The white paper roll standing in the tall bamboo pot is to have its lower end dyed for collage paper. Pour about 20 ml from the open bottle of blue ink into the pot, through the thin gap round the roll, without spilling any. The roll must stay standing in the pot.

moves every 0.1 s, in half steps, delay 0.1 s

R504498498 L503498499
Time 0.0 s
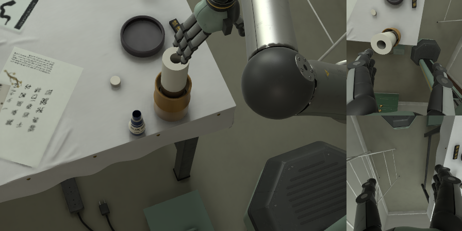C566 R609757497500600499407500464126t500425645i523574647m500574647r477574647e680674468 L535756409500600501593500536126t500576645i523426647m500426647r477426647e547667335

L498498496502494501500t500496500i500504500m500504500r500504500
L490500494503486499500t500493500i500507500m500507500r500507500
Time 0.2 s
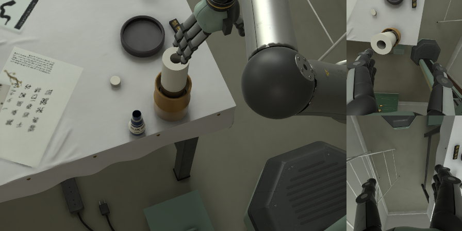C566 R610757497500600499407500464126t500425645i523574647m500574647r477574647e680674468 L535756409500600501593500537126t500576645i523426647m500426647r477426647e547667335

L481500493506476499500t500490500i500510500m500510500r500510500
L473502490507466500500t500489500i500511500m500511500r500511500
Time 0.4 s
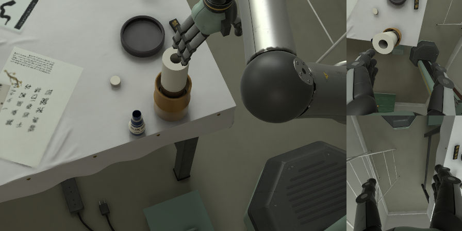C566 R610757497500600499407500464126t500425645i523574647m500574647r477574647e680674468 L533756409500600502590499543122t500571645i523431647m500431647r477431647e547668334

L465504488510458499500t500490500i500511500m500511500r500511500
L459504483511450497500t500492500i500511500m500511500r500511500
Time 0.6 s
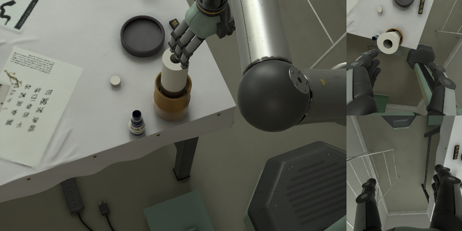C566 R610757497500600499407500464126t500425645i523574647m500574647r477574647e680674468 L530757408500600505583497555109t500565645i523438647m500438647r477438647e546670332

L457504482512446496500t500494500i500511500m500511500r500511500
L457504482512444496500t500494500i500511500m500511500r500511500
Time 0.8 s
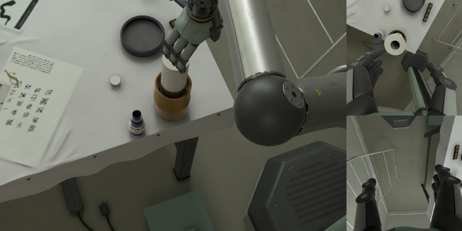C566 R610757497500600499407500464126t500425645i523574647m500574647r477574647e680674468 L525757406501599510571492570098t500560646i523444647m500444647r477444647e545674328

L460504482511444493500t500494500i500504500m500504500r500504500
L461506483511444493500t500492499i500504500m500504500r500504500
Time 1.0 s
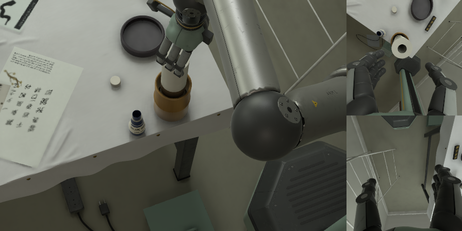C566 R610757497500600499407500464126t500425645i523574647m500574647r477574647e680674468 L520758404500599515554487583089t500557646i523451647m500451647r477451647e545678324

L462506481513444491500t500492499i500504500m500504500r500504500
L465506480511444490500t500500499i500501500m500501500r500501500
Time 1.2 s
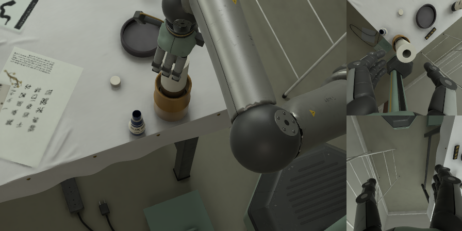C566 R610757497500600499407500464126t500425645i523574647m500574647r477574647e680674468 L515759403500598520534482592084t500553645i523452647m500452647r477452647e544681320

L465504480512444489500t500494501i500506500m500506500r500506500
L465506480513446487500t500501500i500501500m500501500r500501500
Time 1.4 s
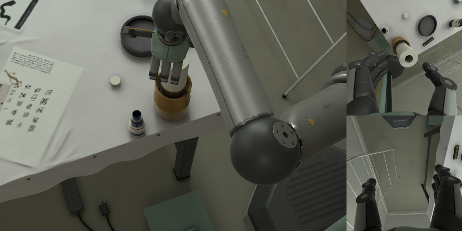C566 R610757497500600499407500464126t500425645i523574647m500574647r477574647e680674468 L511760401500597524513476596081t500552645i523454647m500454647r477454647e545684317

L468506480511446486500t500496500
L470506481512446484500t500495500i500502500m500502500r500502500
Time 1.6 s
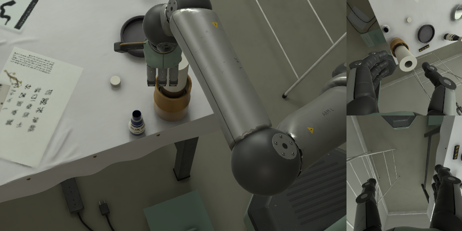C566 R610757497500600499407500464126t500425645i523574647m500574647r477574647e680674468 L507761399500596529492471595077t500550645i523456647m500456647r477456647e545687313

L472508480512446484500t500484499i500507499m500507499r500507499
L473508478512446481500t500498500i500499500m500499500r500499500
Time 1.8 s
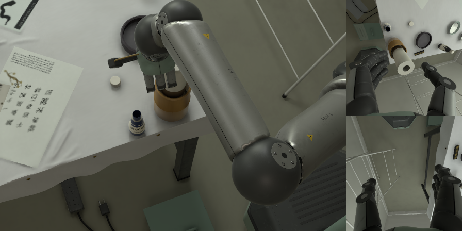C566 R610757497500600499407500464126t500425645i523574647m500574647r477574647e680674468 L503762397500594533470468590075t500548645i523456647m500456647r477456647e546689311

L475508480513446480500i500498500m500498500r500498500
L475508480513446480500t500505500
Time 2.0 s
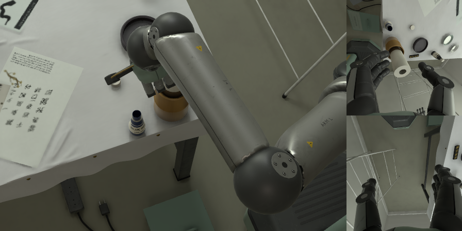C566 R610757497500600499407500464126t500425645i523574647m500574647r477574647e680674468 L500763394500593538450467580067t500542645i523458647m500458647r477458647e547692308

L477508481511450479500
L478510479512448477500
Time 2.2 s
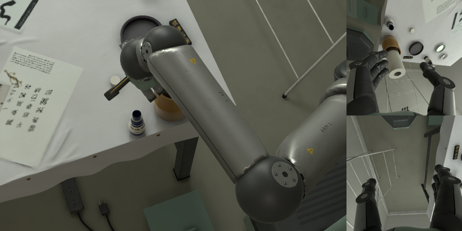C566 R610757497500600499407500464126t500425645i523574647m500574647r477574647e680674468 L497764392499591542433469567072t500546645i523456647m500456647r477456647e548695306

L481510481513450475500
L482510479514450474500
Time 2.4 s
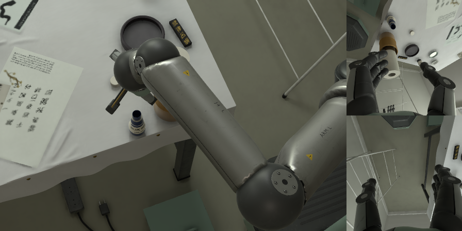C566 R610757497500600499407500464126t500425645i523574647m500574647r477574647e680674468 L494765390499589546419473551073t500546645i523456647m500456647r477455647e549697304

L482512479513450472500
L484512480513450472500e504532486
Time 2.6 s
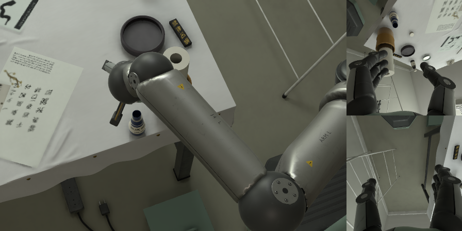C566 R610757497500600499407500464126t500425645i523574647m500574647r477574647e680674468 L492766388499586551408479534073t500546645i523455647m500455647r477455647e550700301

L486512482512452470500e503538483
L487514480513452468500
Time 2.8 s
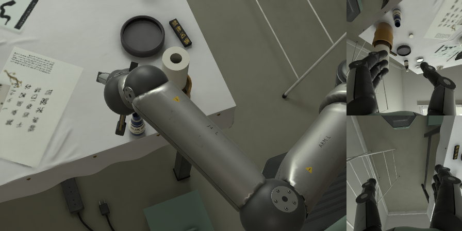C566 R610757497500600499407500464126t500425645i523574647m500574647r477574647e680674468 L490768387499584554402489515073t500546645i523455647m500455647r477455647e551704299

L488516481513452468500
L490516482513454468500
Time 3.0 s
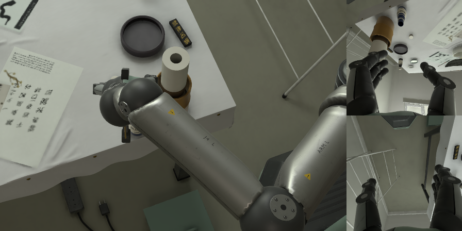C566 R610757497500600499407500464126t500425645i523574647m500574647r477574647e680674468 L488770384499581558400501496073t500546645i523455647m500455647r477455647e551708298

L493514481512456465500
L493516481513456464500
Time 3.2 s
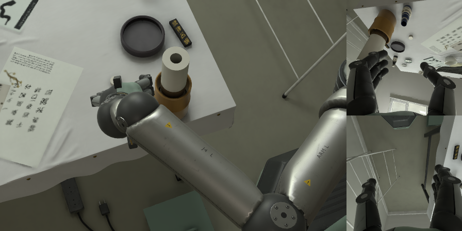C566 R610757497500600499407500464126t500425645i523574647m500574647r477574647e680674468 L487772383499578562403514480073t500546645i523455647m500455647r477455647e552711296

L493518484513456464500
L493518484512458463500
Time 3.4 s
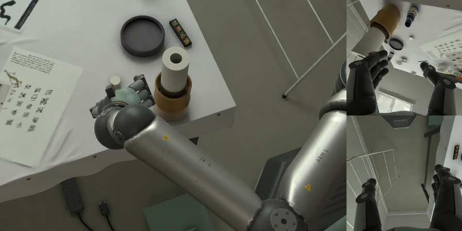C566 R610757497500600499407500464126t500425645i523574647m500574647r477574647e680674468 L486774381499575566411529465073t500546645i523455647m500455647r477455647e553714295

L496518483512460463500
L498520485513460461500
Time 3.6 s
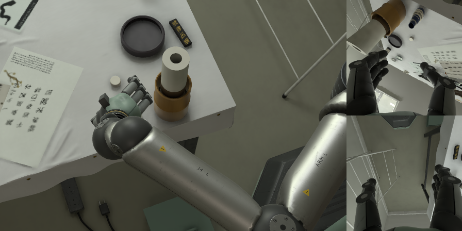C566 R610757497500600499407500464126t500425645i523574647m500574647r477574647e680674468 L485776379499572569422543454073t500546645i523455647m500455647r477455647e554718293

L500522486514460459500
L501522487514462459500e507544493
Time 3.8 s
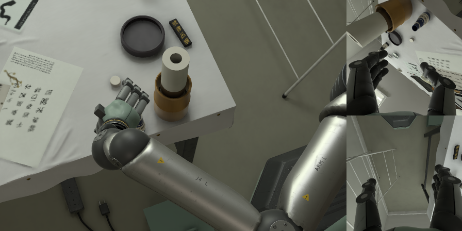C566 R610757497500600499407500464126t500425645i523574647m500574647r477574647e680674468 L484779377499568574442559444073t500546645i523455647m500455647r477455647e556724292

L501524487512462458500e506546494
L501524487513462456500e511546497
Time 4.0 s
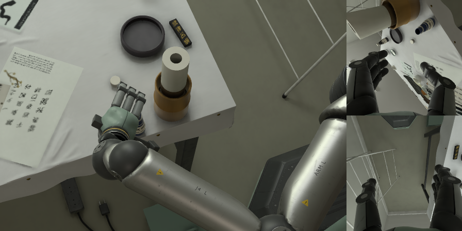C566 R610757497500600499407500464126t500425645i523574647m500574647r477574647e680674468 L484781376498565576456568441073t500546645i523455647m500455647r477455647e556726291

L503526488513464456500e508544498
L505526489513466456500
